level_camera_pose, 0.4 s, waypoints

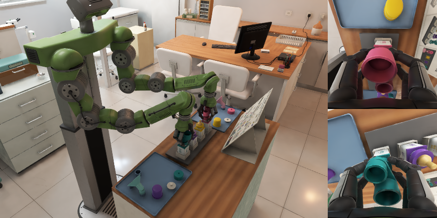R 97 831 963, 0 100 0, 74 0 67, 18, tips 20 -16 145, 18 19 145, -18 21 146, -18 -20 145. L 255 831 1183, 0 100 -1, 80 0 -60, 24, tips 20 20 145, 18 -20 146, -18 -17 146, -18 18 145. Base. Camera 952, 0 55 84, 100 1 0
R524708491500600500574500567018t500500500i500500500m500500500r500500500 L564708546500600499580500440024t500500500i500500500m500500500r500500500 B500500500

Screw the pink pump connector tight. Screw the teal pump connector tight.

R524708491500600500580500560004t498528485i501457473m502455472r502543473 L564708546499600500580501440024t500502500i500499500m500499500r500501500
